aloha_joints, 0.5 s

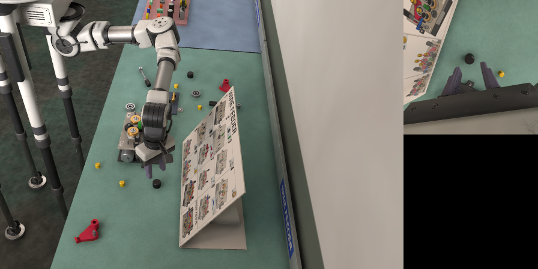R joints 7 106 99 89 74 81 -47, 597 -435 77, 0 -1 -100, -71 -70 1, 41. Torso joints 571. Base. Camera 712 -1241 1016, 1 72 -69, 100 4 7
[0.114, 1.841, 1.724, 1.550, 1.293, 1.421, -0.829, 0.37, 0.571, 0.000, 0.000, 0.000]

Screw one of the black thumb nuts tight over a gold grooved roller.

[0.117, 1.787, 1.778, 1.560, 1.347, 1.363, -0.837, 0.37, 0.571, 0.000, 0.000, 0.000]
